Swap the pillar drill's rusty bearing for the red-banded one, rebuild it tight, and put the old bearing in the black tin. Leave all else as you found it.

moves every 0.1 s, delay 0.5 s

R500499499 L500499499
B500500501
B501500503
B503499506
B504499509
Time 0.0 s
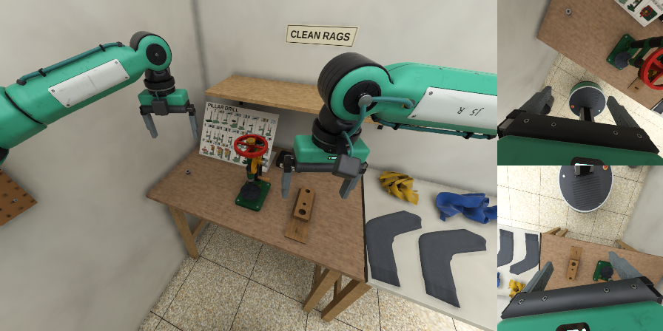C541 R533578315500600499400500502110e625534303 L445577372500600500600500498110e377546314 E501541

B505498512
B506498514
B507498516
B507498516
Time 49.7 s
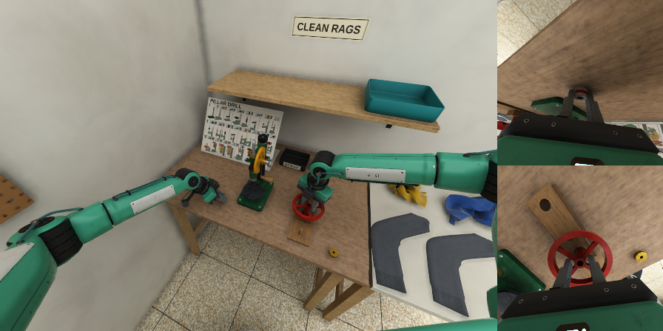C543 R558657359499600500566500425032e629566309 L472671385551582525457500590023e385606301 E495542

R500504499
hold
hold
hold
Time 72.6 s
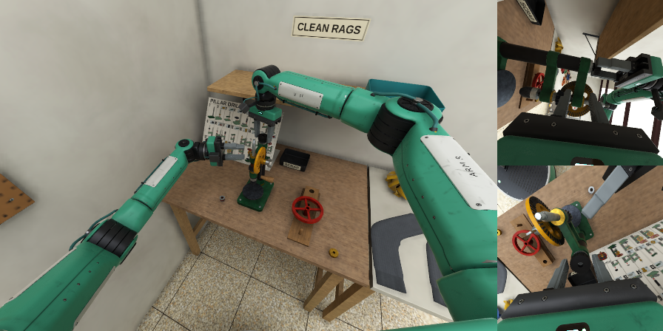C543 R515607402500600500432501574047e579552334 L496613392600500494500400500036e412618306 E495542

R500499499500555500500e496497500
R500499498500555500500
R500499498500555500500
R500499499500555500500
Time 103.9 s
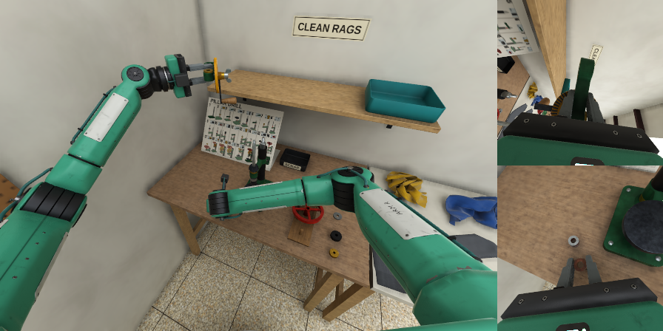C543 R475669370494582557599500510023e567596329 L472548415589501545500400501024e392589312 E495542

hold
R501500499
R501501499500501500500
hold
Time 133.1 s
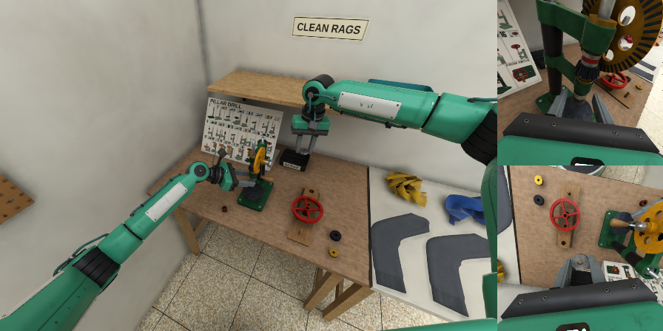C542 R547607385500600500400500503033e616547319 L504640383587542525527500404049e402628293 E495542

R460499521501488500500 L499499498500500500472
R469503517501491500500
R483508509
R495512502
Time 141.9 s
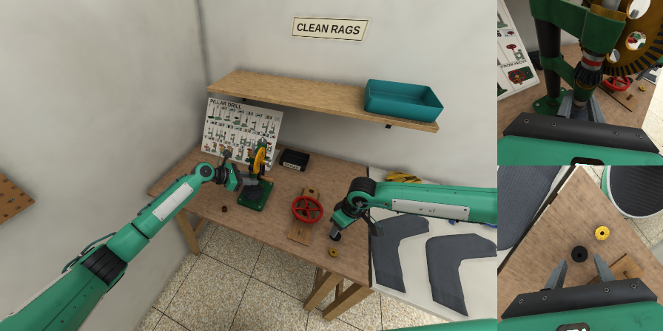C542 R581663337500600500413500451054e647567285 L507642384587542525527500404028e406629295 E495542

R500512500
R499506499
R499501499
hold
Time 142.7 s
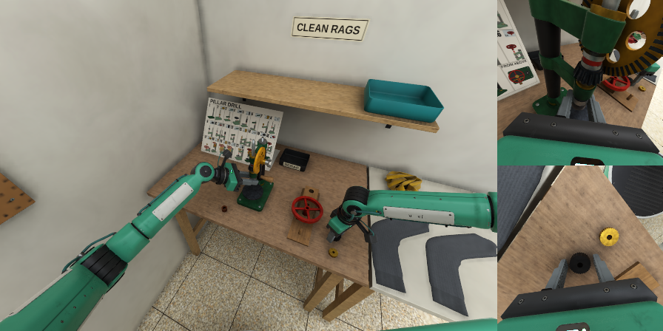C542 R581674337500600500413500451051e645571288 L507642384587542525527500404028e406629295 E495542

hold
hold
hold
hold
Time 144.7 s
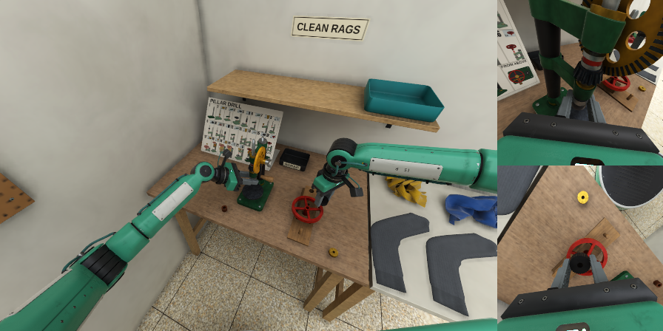C542 R564639355500600500413500451037e637560301 L507641384587542525527500404028e406629295 E495542

R470465527
R469467528
R469470529
R467473530
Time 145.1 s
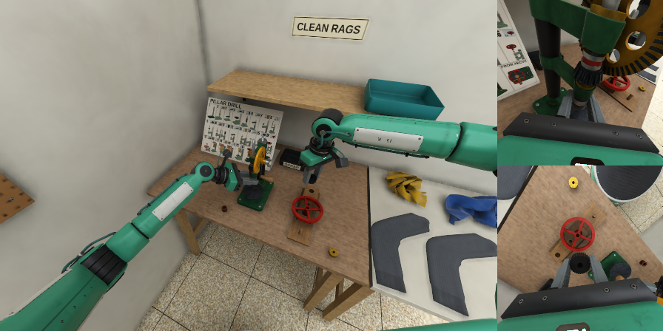C542 R553622366500600499413500452037e627553311 L507641384587542525527500404028e406629295 E495542

R466477532
R464482533
R463489534500501500500
R464495534
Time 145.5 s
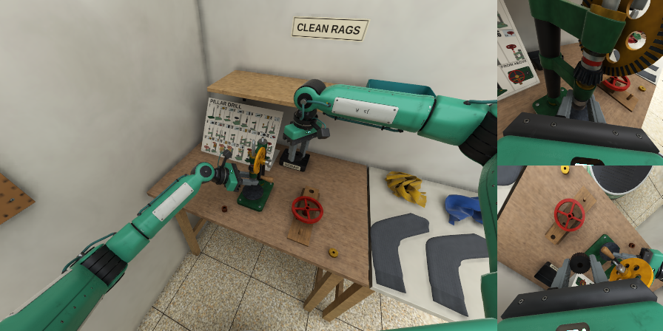C542 R540607378500600500412500452037e614547321 L507642384587542525527500404028e406629295 E495542

R470502529
R478507521
R489511511
R498513503
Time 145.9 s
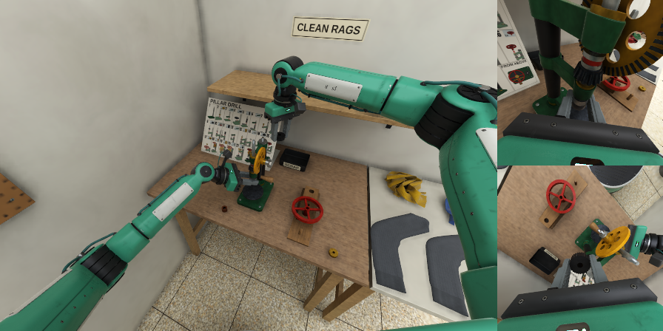C542 R526598393500600500412500452037e594544329 L507642384587542525527500404028e406629295 E495542

R502508499
hold
hold
hold
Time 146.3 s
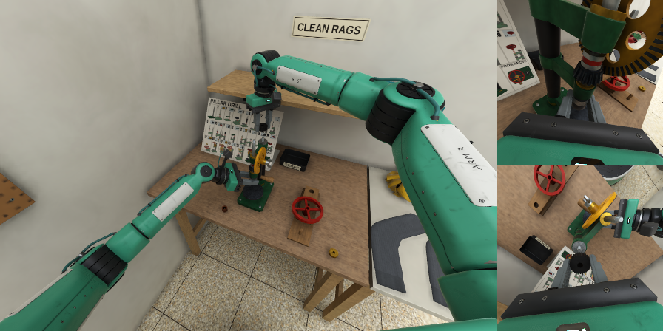C542 R513598406500600499412500453037e574545335 L508642384587542525527500404028e406629295 E495542

R500499499
hold
hold
hold
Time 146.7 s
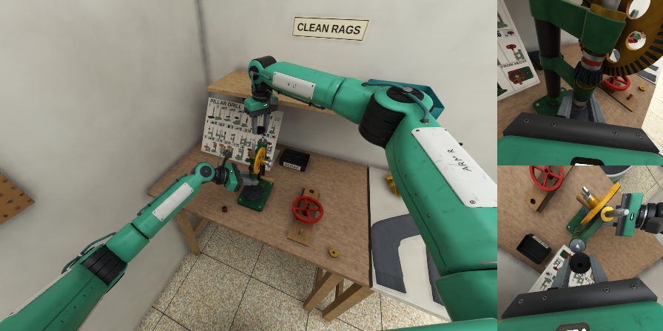C542 R512602407500600500412500453037e572547335 L507642384587542525527500404028e406629295 E495542

hold
R501499498
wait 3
R503499494
R506499490
R507499489
R506499490e508497498
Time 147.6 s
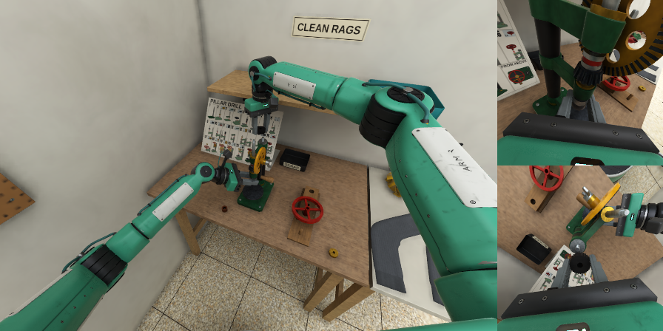C542 R512602407500600500412500453037e573547335 L507642384587542525527500404028e406629295 E495542

R503501494
R501501497
R500503499
R500504499
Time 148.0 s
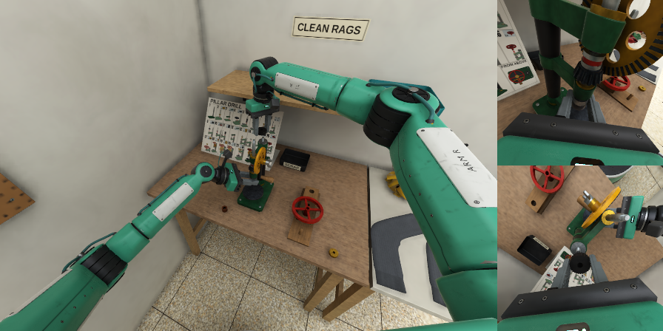C542 R513602405500600500412500453037e576547335 L507642384587542525527500404028e406629295 E495542

R500505499
R500504499
R500502499
hold
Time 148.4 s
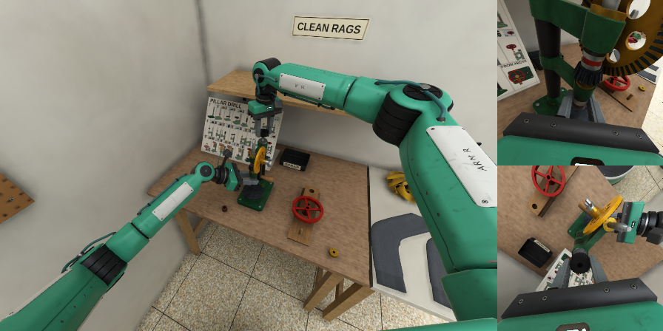C542 R515602403500600500412500453037e579546334 L507641384587542525527500404028e406629295 E495542

hold
R500503498
R500507498
R500505499
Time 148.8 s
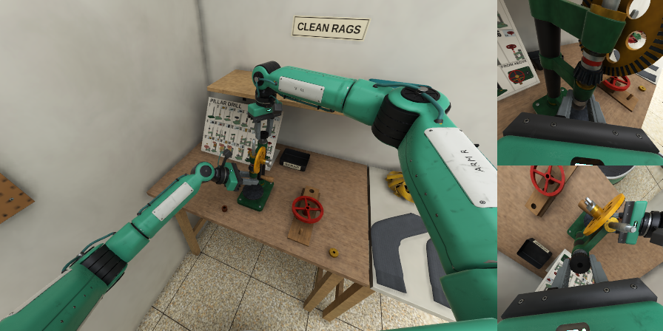C542 R515604403500600500412500453037e579547334 L507641384587542525527500404028e406629295 E495542

hold
hold
R500500498500523500500
R500500498500546500500
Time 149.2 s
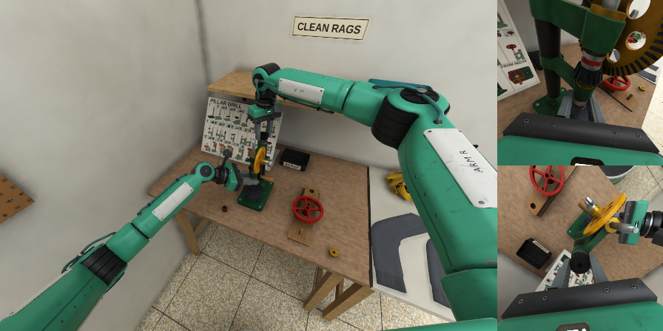C542 R515606403500600500412500453037e579547334 L507641384587542525527500404028e406629295 E495542

R500500498500554500500
R501500498500555500500
R501500498500555500500
R501500498500555500500
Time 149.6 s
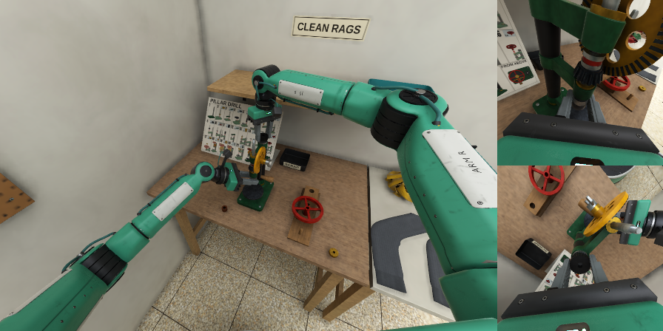C542 R515607403500600500410500457037e579548334 L507641384587542525527500404028e406629295 E495542

R501500498500555500500e495496501
R501500498500556500500
R501500498500555500500
R501500498500555500500
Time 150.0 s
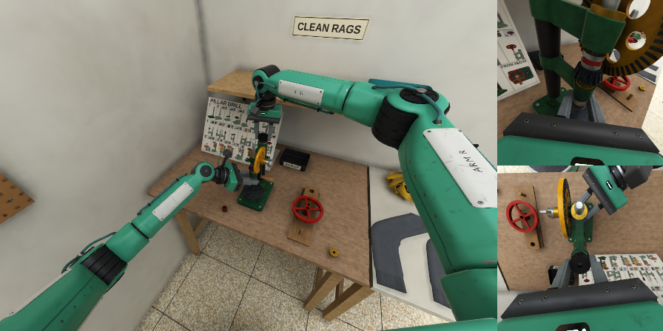C542 R515607403500600500407500536037e579547334 L507641384587542525527500404028e406629295 E495542

R501500498500555500500
R501500498500555500500
R501500498500555501500e497496500
R501500498500555501500
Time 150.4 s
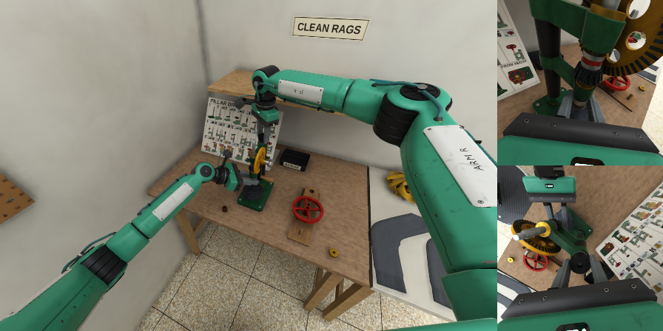C542 R515607403500600500464500593037e579545334 L507641384587542525527500404028e406629295 E495542

R501500498499556500500
R501500498499555500500
R500500498499555500500
R500500497499555500500
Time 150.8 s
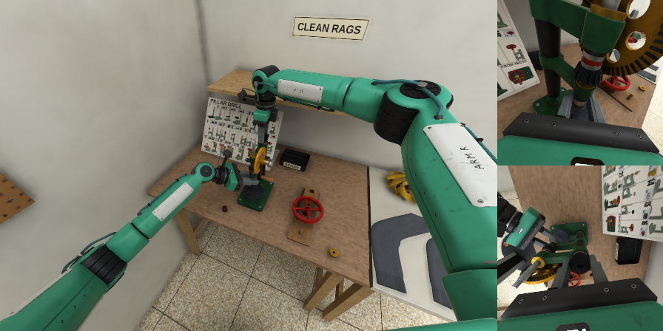C542 R515607403500600500545500589037e578544334 L507641384587542525527500404028e406629295 E495542

R500500497499555500500
R500500497499555500500e494494499
R500500497500555501500
R500500498500555500500
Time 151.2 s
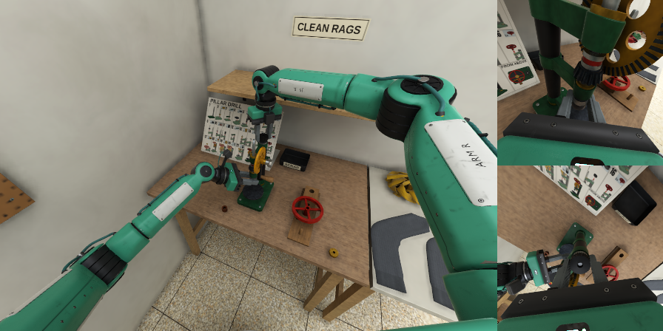C542 R515607403500600500596500527037e578542334 L507641384587542525527500404028e406629295 E495542

R500500498499555500500
R500500498499555501500
R500500498499555500500
R500501498500552500510
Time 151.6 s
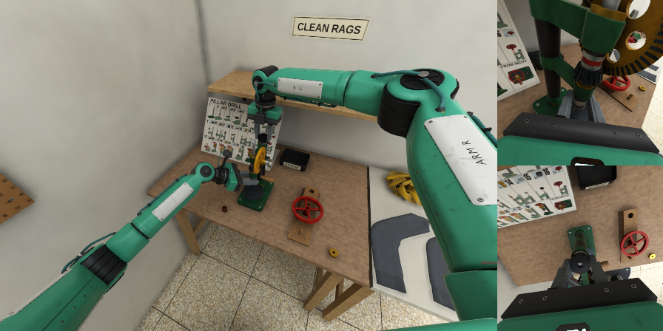C542 R515607403500600500584500447037e577539333 L507641384587542525527500404028e406629295 E495542

R500501498500532500500
R500500498499511500500
hold
R500499499500496500500
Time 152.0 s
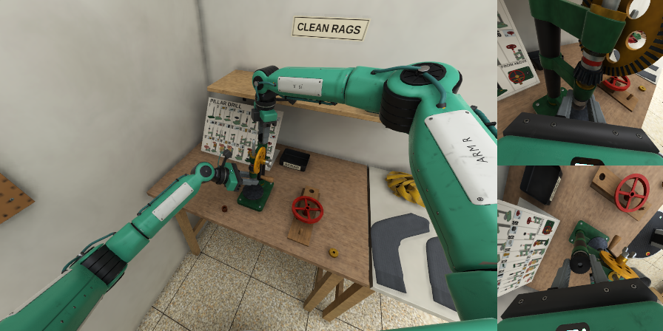C542 R515607403500600500517500401037e576537333 L507641384587542525527500404028e406629295 E495542

R500499499500477500500
R500499499500456500500
R501499499501447500500
R501499499501446500500e499506502
